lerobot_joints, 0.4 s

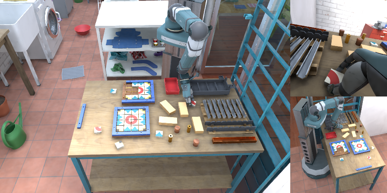R joints -44 76 130 -72 42, 304 283 17, -10 47 -88, 98 20 0, 22, tips 15 20 125, 15 71 126, 7 43 69. Torso joints 818. Base. Camera 1339 546 1067, -61 -37 -70, -52 85 0
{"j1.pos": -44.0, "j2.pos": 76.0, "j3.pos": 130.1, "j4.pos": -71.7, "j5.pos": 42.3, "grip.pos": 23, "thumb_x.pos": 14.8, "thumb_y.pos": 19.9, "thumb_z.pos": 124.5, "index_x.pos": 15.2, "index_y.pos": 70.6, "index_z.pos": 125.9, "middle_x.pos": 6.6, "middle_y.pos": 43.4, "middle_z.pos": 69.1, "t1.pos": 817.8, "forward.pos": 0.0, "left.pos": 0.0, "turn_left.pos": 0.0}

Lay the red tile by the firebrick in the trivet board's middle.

{"j1.pos": -41.8, "j2.pos": 68.4, "j3.pos": 136.1, "j4.pos": -69.6, "j5.pos": 42.3, "grip.pos": 8, "thumb_x.pos": 16.0, "thumb_y.pos": 27.2, "thumb_z.pos": 123.6, "index_x.pos": 15.9, "index_y.pos": 63.2, "index_z.pos": 124.7, "middle_x.pos": 6.6, "middle_y.pos": 43.4, "middle_z.pos": 65.2, "t1.pos": 817.8, "forward.pos": 0.0, "left.pos": 0.0, "turn_left.pos": 0.0}
